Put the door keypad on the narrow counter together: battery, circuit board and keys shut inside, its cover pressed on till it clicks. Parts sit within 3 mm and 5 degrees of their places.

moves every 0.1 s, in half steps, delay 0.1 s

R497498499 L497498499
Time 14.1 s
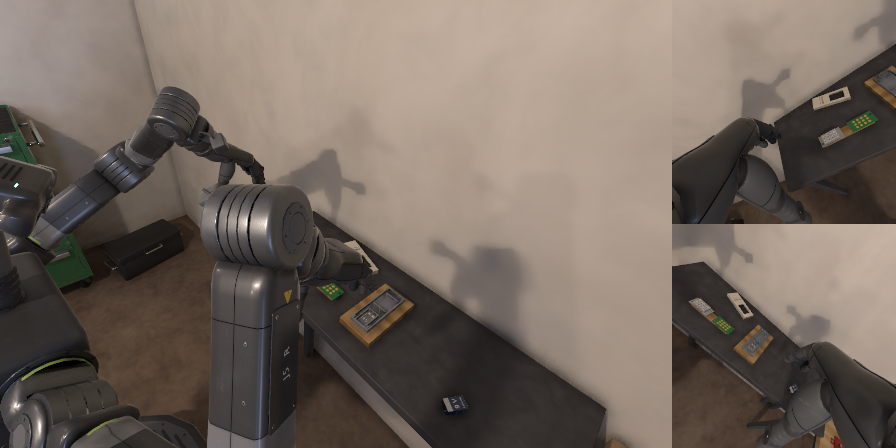C536 R502588327500600500565500576096t515488623i521606624m504606625r487607622l472604602e484604266 L454596410500600500435500424096t515512623i521394624m504394625r487393622l472396602e382591426

B505499495
B516498484
R499498503 B531496470
B542494458
B548492453
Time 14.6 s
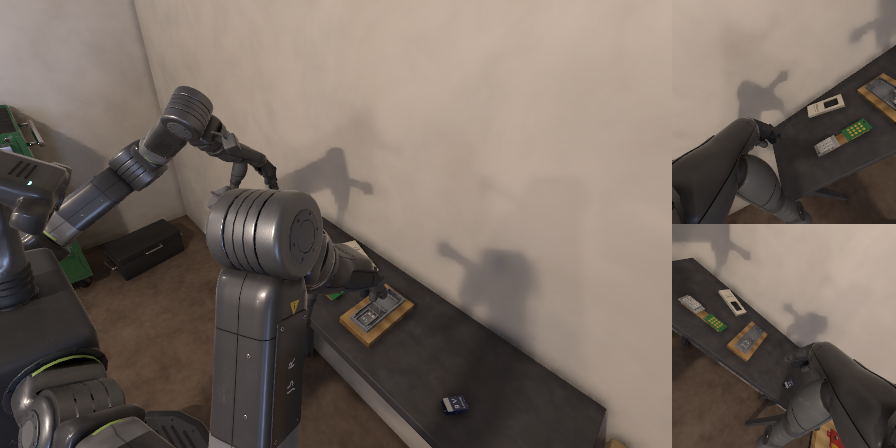C536 R510588323500600500571500571096t515488623i521606624m504606625r487607622l472604602e488604264 L468595409500600500429500429096t515512623i521394624m504394625r487393622l472396602e398591431

B546493455
B537495464
B523497476
hold
hold
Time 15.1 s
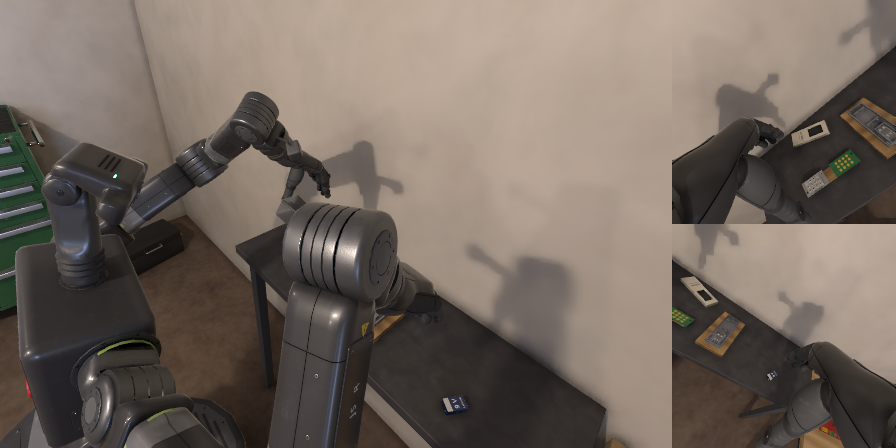C536 R522588317499600500578500563096t515488623i521606624m504606625r487607622l472604602e492604260 L491596408499600500422500437096t515512623i521394624m504394625r487393622l472396602e422591437

hold
hold
hold
hold
hold
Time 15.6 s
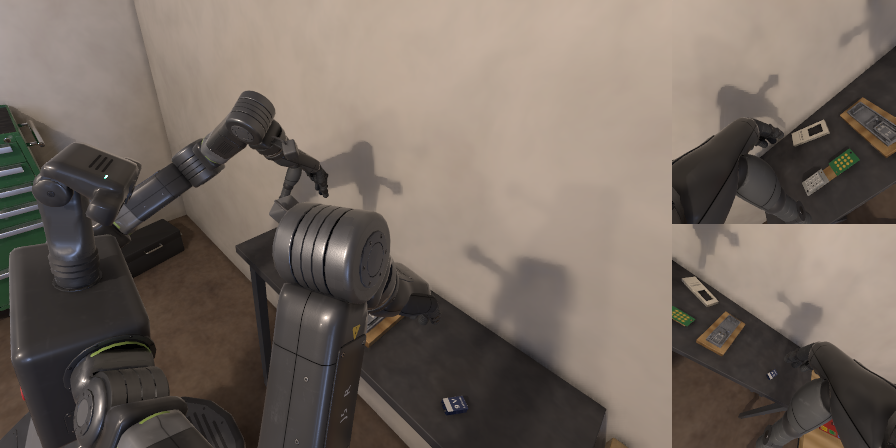C536 R522588317499600500578501563096t515488623i521606624m504606625r487607622l472604602e492604261 L490596408499600500422500437096t515512623i521394624m504394625r487393622l472396602e421591437

hold
L493496500
hold
hold
Ri499500500m500496500
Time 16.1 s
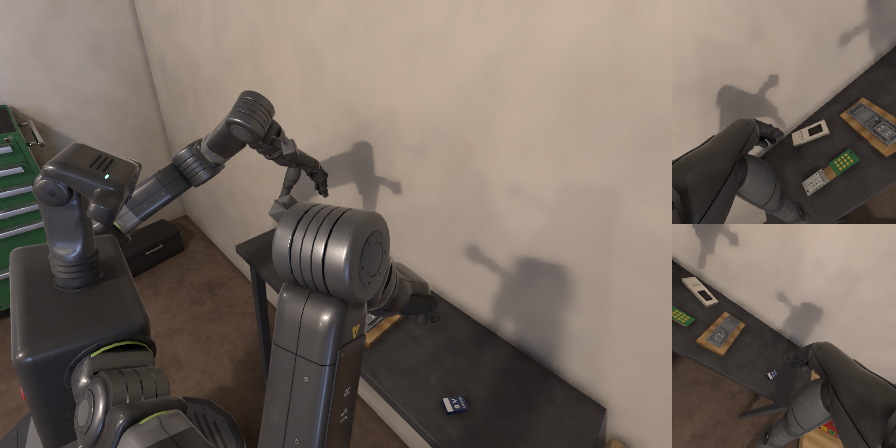C536 R522588317500600500578500563096t515488623i521606624m504606625r487607622l472604602e492604261 L489596408500600500422500437096t515512623i521394624m504394625r487393622l472396602e421591437

Ri497500500m500476497r500484501l500495502
Ri496500500m501450480r500456492l502471507
Ri495500500m502446456r502438465l506442491
Rm502467457r503453448l507442463
Rm501488474l505468455
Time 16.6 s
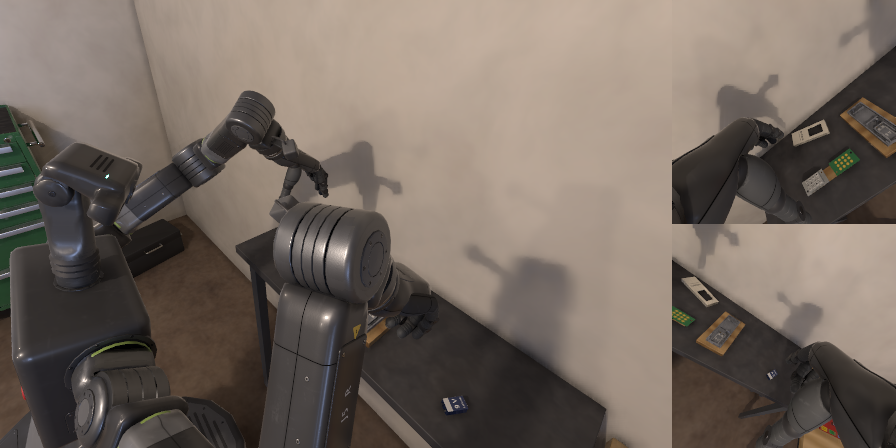C536 R522588317500600500578500563073t515488623i516605624m506546586r489542589l478545593e492604261 L489596408500600500422500437096t515512623i521394624m504394625r487393622l472396602e421591437

Rr501497481l501493468
Rm500499495l500500490
Rr500501495l500500495
Rr500501496l500501497
R498500501500498500500t500503501i500491502 L495498503
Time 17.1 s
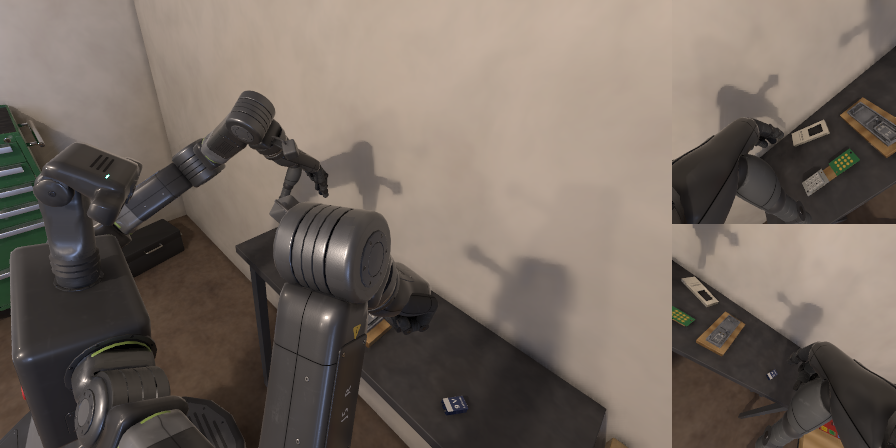C536 R522588317500600500578500563072t515488623i515605624m506544574r490540567l478538560e492604261 L489596408500600500422500437096t515512623i521394624m504394625r487393622l472396602e421591437

R512514504500492500500t500509502i500486502 L482498516e486494516
R529534508500484500500t500511501i500484497 L464498534500502500500e463488539
R551558514500474500500t500512500i500488492 L443498560500506500500e432480565
R567576518500464500500t500509497i500489485 L426498578500506500500e407476578
R578586520500458500500t500509492i501490486 L416498589500506500500e385476580
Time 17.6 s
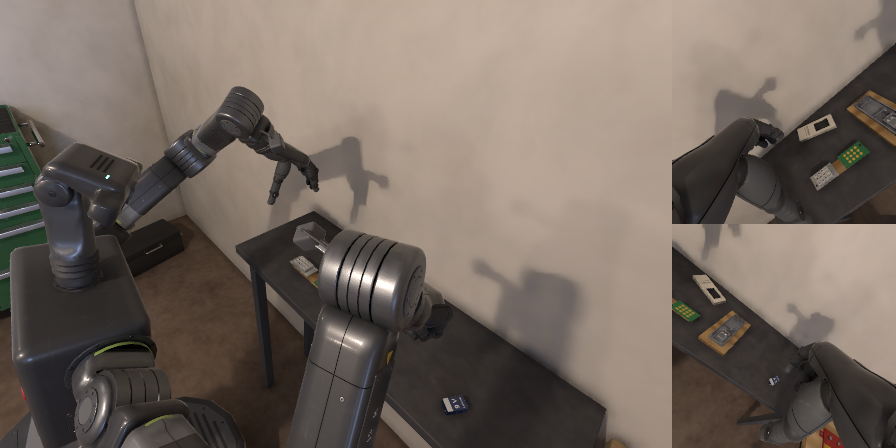C536 R532599320499600500565501576046t515503624i515583617m506544574r490540566l478539559e493610259 L479596419500600501420500440096t515512623i521394624m504394625r487393622l472396602e408588449

R581590521502458499500t500512485i501491491 L413498588500508500500e373472568
R581592518502458499500t501510485i501497496 L413500588498508501500e379490559
R581590518501458497500t500510489i500498499 L413498588498506501500e397514553
R581592521501458497500t499502502i501495499m500500499r500500499 L416500589500506500500e411532550
R581594521501458497500t500501499i500499500m500499500r499500500 L415500591500508500500e412538544
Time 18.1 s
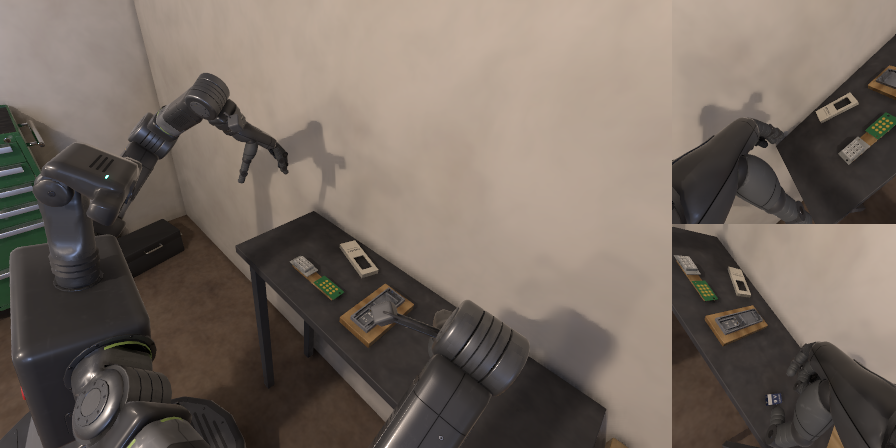C536 R553623325499600500532501595026t516518608i516574607m506544574r490540566l478539559e497615262 L457596442500600500417500445096t515512623i521394624m504394625r487393622l472396602e379588465

R577594519502458499500t500503498i500498500r499500500 L414500590500508500500e414538536
R571596517502458499500t501510494i501494498m500500498r500500498l501500498 L413502588500506500500e417540529
R559598516501458497500t500499499i500501500m500501500r501500500l501500500 L417504583500506500500e420540523
R545600512499460498500t500499500i500501500 L422510580500506500500e428538516
R527592507499468498500t500497501i499505501m500500501r500500501l500500501 L436518565501506502500
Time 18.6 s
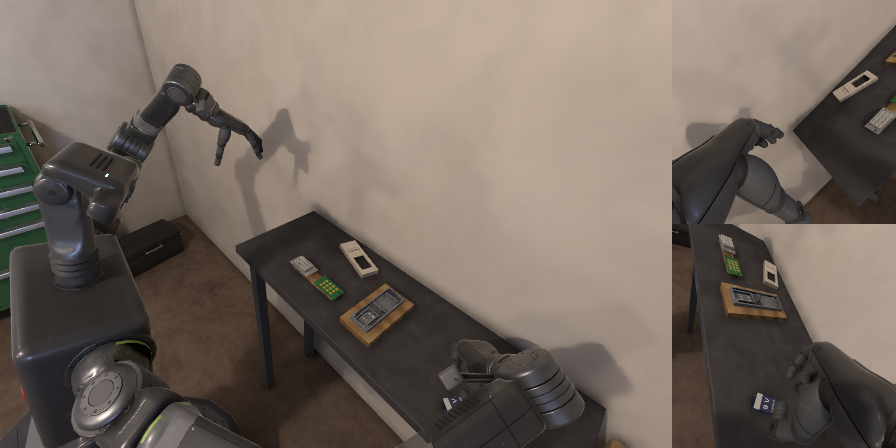C536 R570649330499600500496500600023t516520606i517572607m506544574r490540565l479539559e506618278 L437598464500600500413500450096t515512623i521394624m504394625r487393622l472396602e357599472

R514574503501474497500 L452522548
R503548501501484497500 L473522526500502500500
R500528500 L487518510
R497510499
R497500499500500500500 L496502500
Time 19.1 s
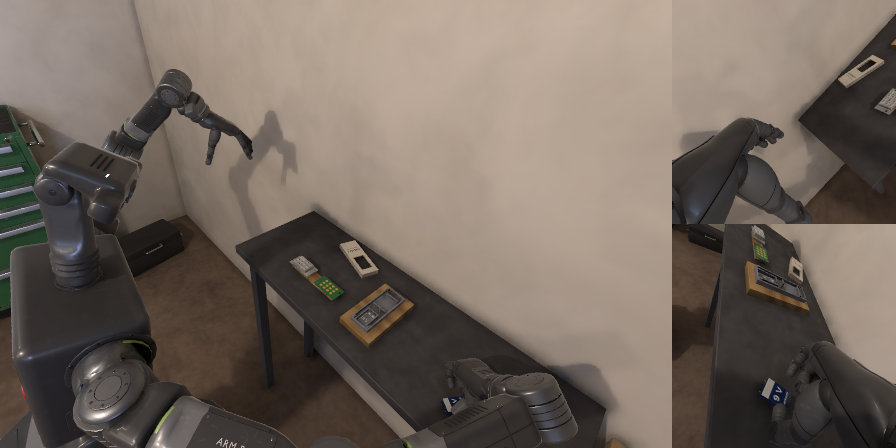C536 R573662330500600500483500599024t516520606i516574607m506544574r490540566l479539559e508623283 L430603471500600500412500452096t515512623i521394624m504394625r487393622l472396602e349605474

R497496499
hold
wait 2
R497494499
R496494500 L497496499
hold
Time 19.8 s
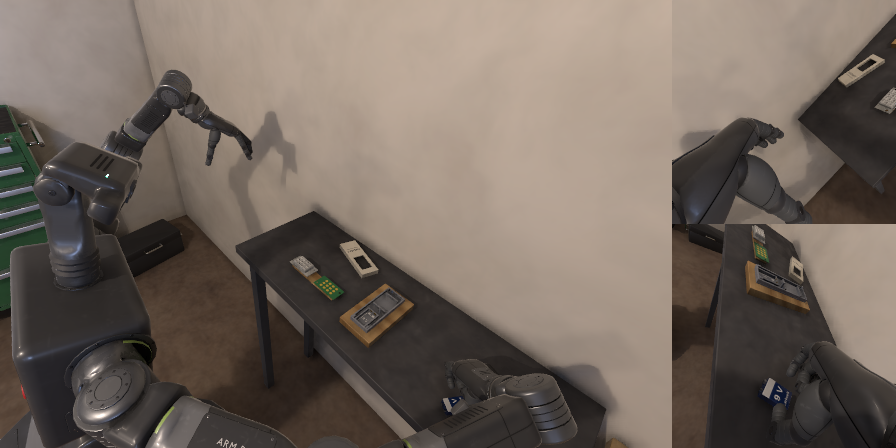C536 R573661330500600500483500599024t516520606i516574607m506544574r490540566l479539559e508623283 L430603471500600500412500452096t515512623i521394624m504394625r487393622l472396602e349605473

hold
hold
R497502499t500502500i500497500
R497510499i500498500
R499520498
R500524500t500502500i500499500
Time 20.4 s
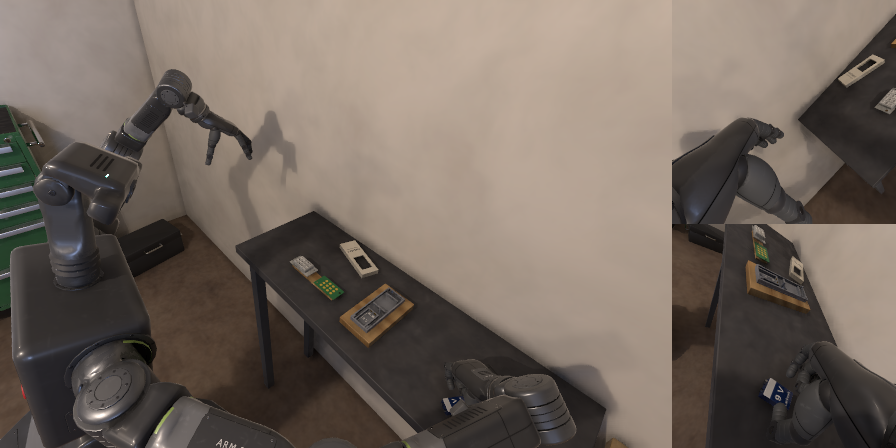C536 R572663330500600500483500599021t516522606i517572607m506544574r490540566l479539559e508624282 L430603471500600500412500452096t515512623i521394624m504394625r487393622l472396602e349604473

R500522500t501504499i501497499m500500498r500500498l500500498
R498516501t501500500i500499500m500500501r500500501l501500500
Rt500499500m500500501r500500501l500500501
hold
hold
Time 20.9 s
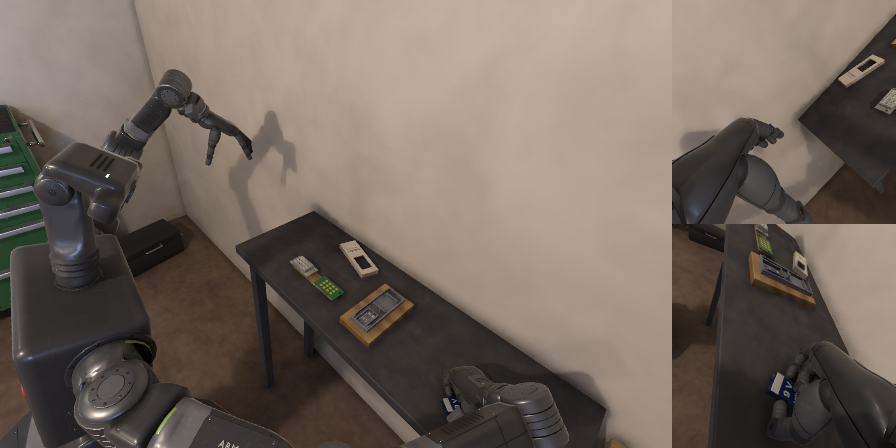C536 R573668330500600500483500599020t517523606i517571607m506544574r490540566l479539560e508625282 L430603470500600500412500452096t515512623i521394624m504394625r487393622l472396602e349604473

Rt501504500i501496500
hold
Ri500496500
Rt500503500i500496501
Ri500496500
Rt499498500i500499500
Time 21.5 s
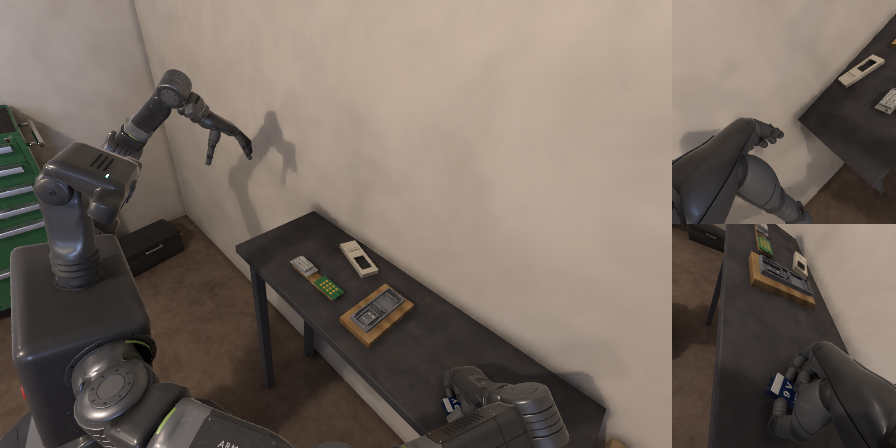C536 R573668330500600500483500599013t517527606i517566608m506544574r490540566l478539560e508625282 L430603471500600500412500452096t515512623i521394624m504394625r487393622l472396602e349605473

Rt500500499i500498498m500500499r500500499l501500499
Rt501503498i501496498m500500497r500500497l501500497
Rt501506498i501495498
Rm500500497r500500497l501500497
Rt500506498i501494498m500500497r500500497l501500497
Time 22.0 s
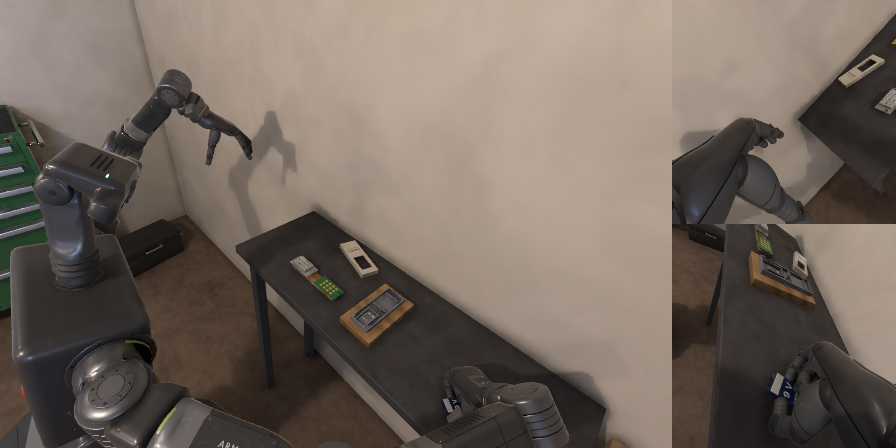C536 R573668330500600500483500599012t518527606i518565607m506544572r490540564l479539557e508625282 L430603470500600500412500452096t515512623i521394624m504394625r487393622l472396602e349605473

Rm500500497r500500497
R497496499t500505498i501493498m500500497r500500497l500500498
R497494499m500500497r500500497l500500498
R497488499
R498478501m500500497r500501498l500501498
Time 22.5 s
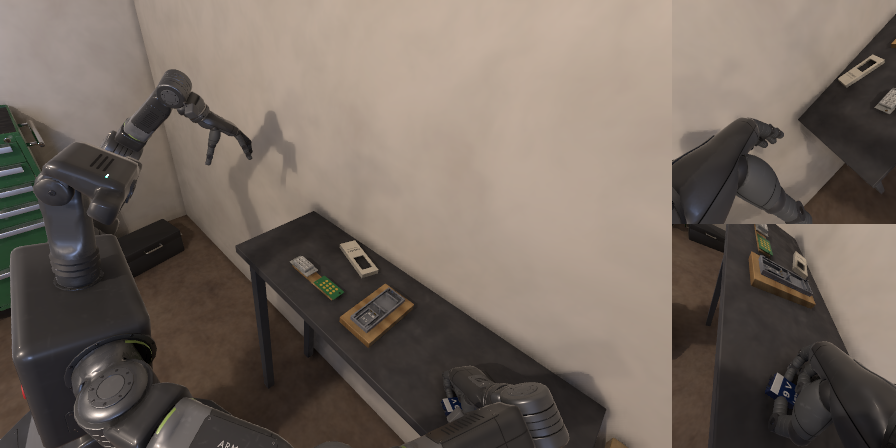C536 R573667330500600500483500599012t518528606i518565608m506544567r491540559l479539553e508625282 L430603470500600500412500452096t515512623i521394624m504394625r487393622l472396602e349605473

R498474501
R498474501
R497480499m500501498r499501499l500501499
hold
R497494499
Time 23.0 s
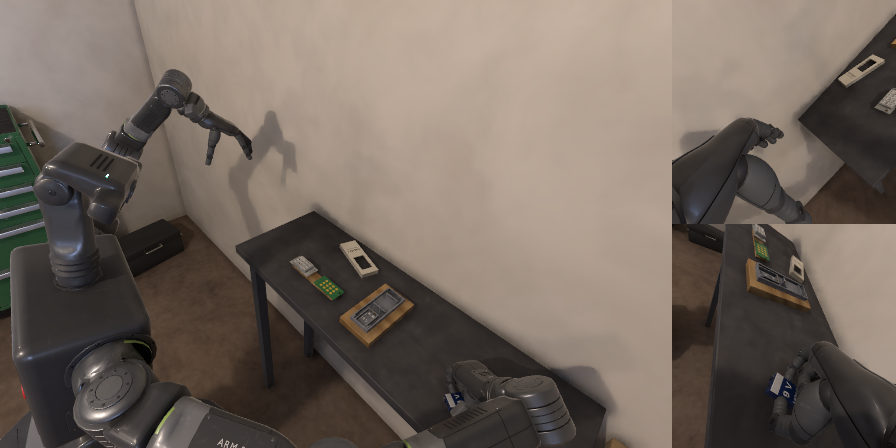C536 R573662330500600500483500599012t518528606i518565608m506544563r490541557l479541552e508623283 L430603471500600500412500452096t515512623i521394624m504394625r487393622l472396602e349604473

Rt500505498r500501499l500501499
R497496499
R496490500500506500500
R497480502500514500500
R493466504499530498500
R487454513499546498500e477482446
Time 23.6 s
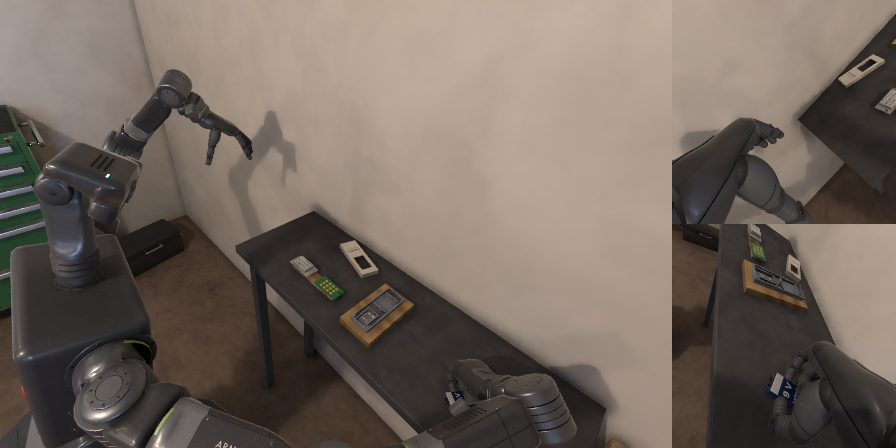C536 R573660330500600500490500600012t518528606i518565608m506545563r490542556l478542551e507623279 L430603470500600500412500452096t515512623i521394624m504394625r487393622l472396602e349605473

R477452523497558499500
R468458536498564501500
R462470544498564501500
R457478549498566501500
R456484550498566501500
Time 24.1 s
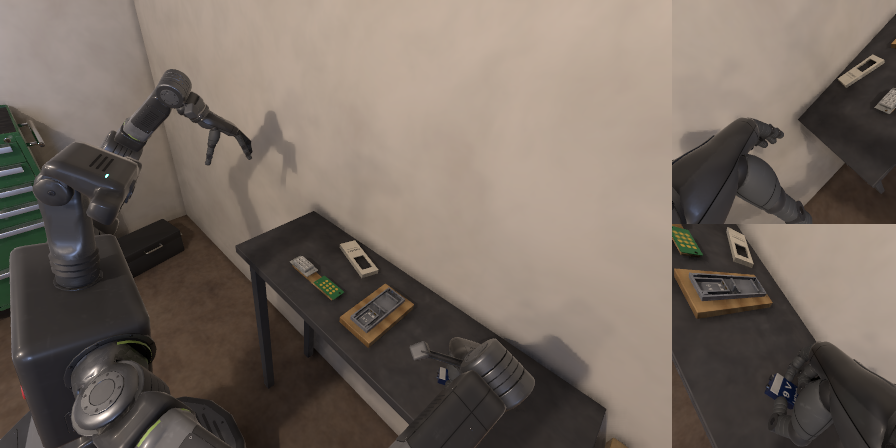C536 R566651338499600497542503591012t518528606i518565608m506545563r490542556l478542551e501620267 L430603470500600500412500452096t515512623i521394624m504394625r487393622l472396602e350605473

R456488550501566502500
R454492551499566503500
R454494551499566503500e513478525
R456494550499566503500e518472538
R455494549499568503500e520470549
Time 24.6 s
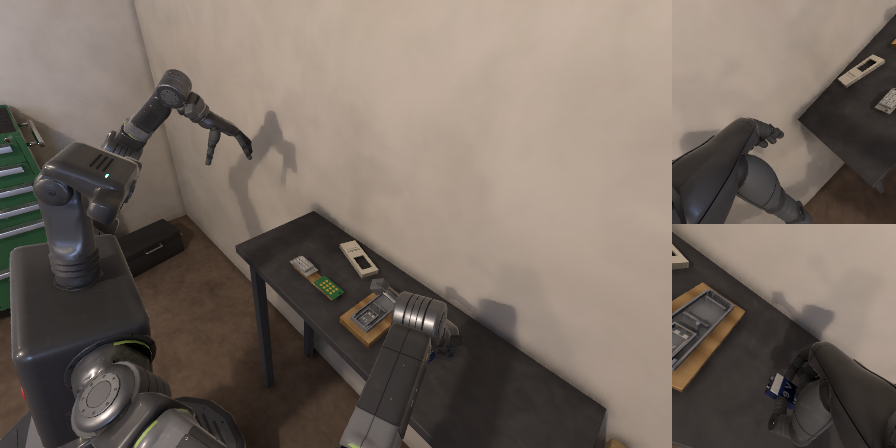C536 R555649351496600498585505553012t518528606i518565608m506545563r490542556l478542551e502616271 L430603471500600500412500452096t515512623i521394624m504394625r487393622l472396602e350604473

R455496549499568503500e523472561
R456498550499566503500e525472572 L497498499
R456500550499566503500e523472580
R456500550500566504500e521472588
R456502548502566503500e517476590
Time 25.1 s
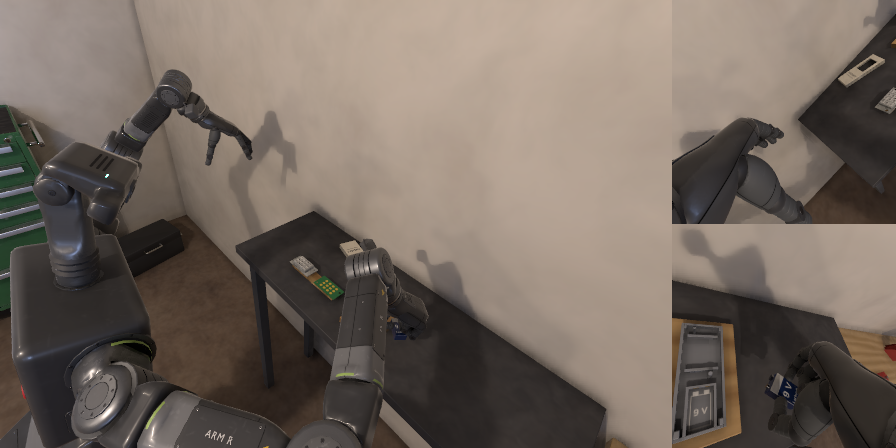C536 R543649364493600500600507497012t518528606i518565608m506545563r490542556l478542551e508609289 L430603471500600500412500452096t515512623i521394624m504394625r487393622l472396602e349604473

R455506549502566503500e512478593
R457512545499566503500e502466592 Le500500500
R460518543499564503500e491454590
R467522534501558502500e486454577
R477528523503546501500e488470557
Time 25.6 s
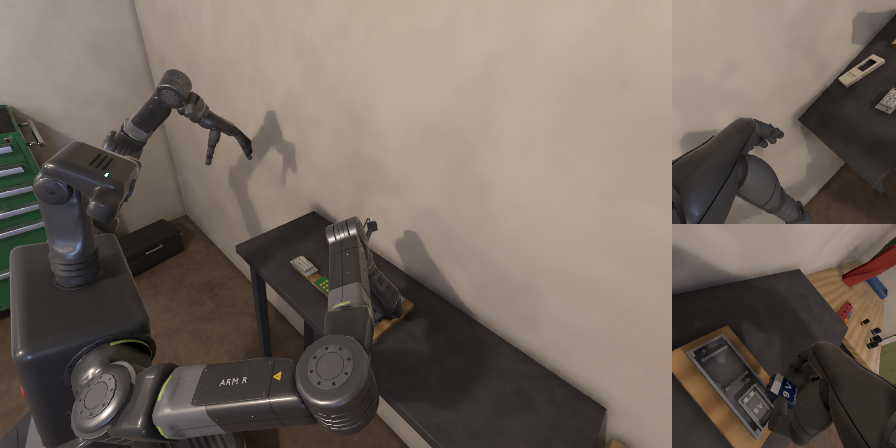C536 R533653376493600505581509442012t518528606i518565608m506545563r490542556l478542551e508600311 L430603471500600500412500452096t515512623i521394624m504394625r487393622l472396602e349604473

R488526512503530501500e493488539
R495522503501514502500e495492519
R499512498
hold
R498500497500500500500
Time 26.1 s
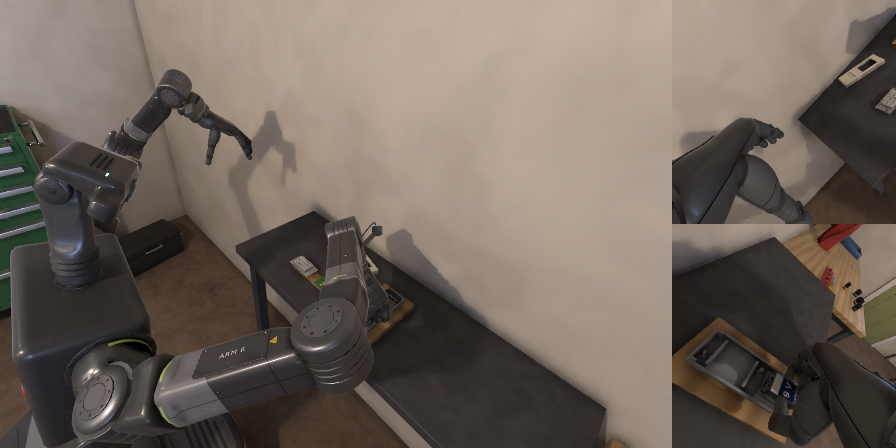C536 R530658379493599508569510428012t518528606i518565608m506545563r490542556l478542551e506597316 L430603471500600500412500452096t515512623i521394624m504394625r487393622l472396602e349604473

hold
L499498498
hold
hold
R501498497
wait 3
R501502497
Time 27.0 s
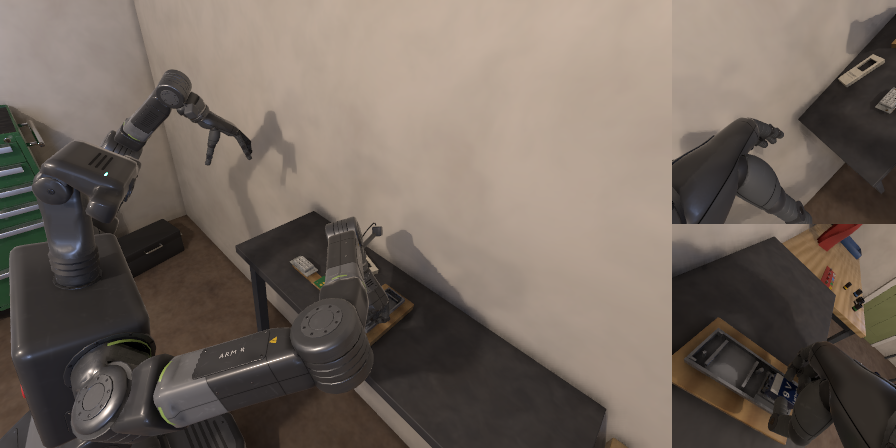C536 R531658379493599507569510428012t518528606i518565608m506545563r490542556l478542551e506597316 L430603471500600500412500452096t515512623i521394624m504394625r487393622l472396602e349604473

R501506497
R500506496
R500504496
hold
R500500496
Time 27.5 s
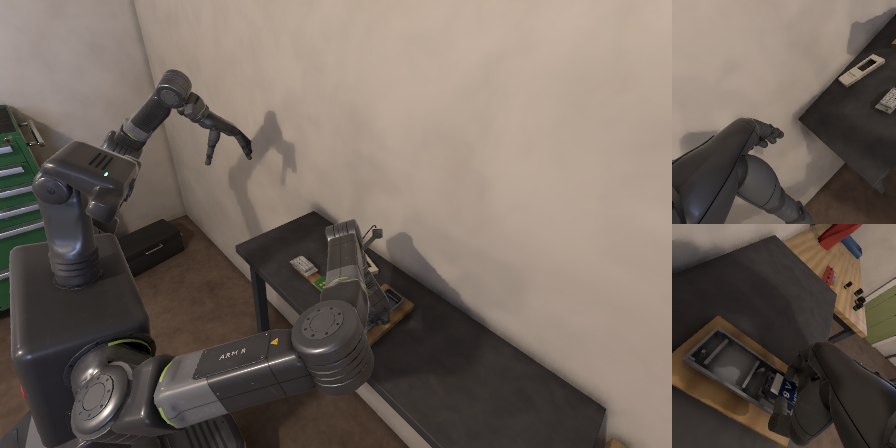C536 R531660378493599508569510428012t518528606i518565608m506545563r490542556l478542551e507598316 L430603471500600500412500452096t515512623i521394624m504394625r487393622l472396602e349604473

R497498495498502497500
R498498497497502495500
R499500498493500492500
R499500498489500490500
R497500499489500490500
